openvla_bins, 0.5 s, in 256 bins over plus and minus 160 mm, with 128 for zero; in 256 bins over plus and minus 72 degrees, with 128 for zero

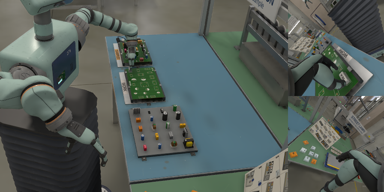R -148 152 818, -4 80 60, 96 19 -19, 81, tips 13 -10 103, 18 89 104, 3 90 105. L -79 -172 1871, -4 80 60, -15 -60 79, 21, tips 13 -16 105, 13 -63 105, 5 -36 62. Base. Camera 1040, 4 -80 -60

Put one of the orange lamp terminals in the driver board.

128 128 128 128 128 128 255 128 128 128 128 128 128 128 128 128 140 175 51 128 128 128 58 128 127 128 128 129 128 128 128 129 128 128 128
